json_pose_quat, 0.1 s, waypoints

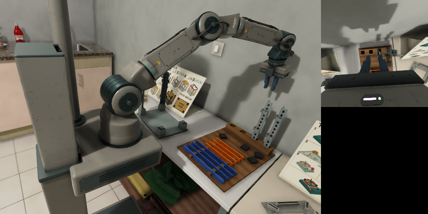R 767 -138 346, 30 1 -96, 2 -100 0, 24. Base. Camera -148 -513 604, 52 71 -47, 83 -54 11
{"arm": {"position": [0.767, -0.138, 0.346], "rotation": [0.002, -0.989, -0.012, -0.150], "gripper": 0.024}, "base": [0.000, 0.000, 0.000]}

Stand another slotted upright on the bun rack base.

{"arm": {"position": [0.778, -0.156, 0.324], "rotation": [0.002, -0.988, -0.016, -0.155]}}
